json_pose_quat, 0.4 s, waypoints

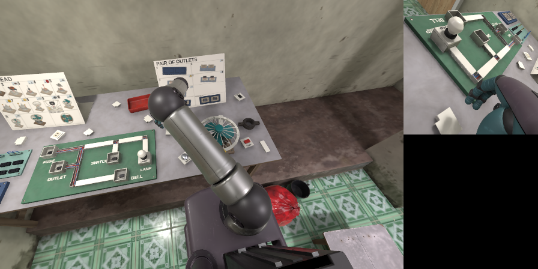R 580 223 900, 0 0 -100, -31 95 0, 49, tips 15 14 124, 24 79 125, 6 79 125, -10 40 66, -21 39 60. Base. Camera 12 141 1608, 54 -11 -84, -20 -98 0
{"arm": {"position": [0.580, 0.223, 0.900], "rotation": [0.001, -0.155, 0.988, -0.001], "gripper": 0.049, "thumb": [0.015, 0.014, 0.124], "index": [0.024, 0.079, 0.125], "middle": [0.006, 0.079, 0.125], "ring": [-0.010, 0.040, 0.066], "little": [-0.021, 0.039, 0.060]}, "base": [0.000, 0.000, 0.000]}

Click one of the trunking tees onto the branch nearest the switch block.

{"arm": {"position": [0.585, 0.224, 0.842], "rotation": [0.000, -0.155, 0.988, -0.001], "gripper": 0.044, "thumb": [0.015, 0.019, 0.124], "index": [0.024, 0.074, 0.125], "middle": [0.006, 0.074, 0.125], "ring": [-0.010, 0.041, 0.066]}}
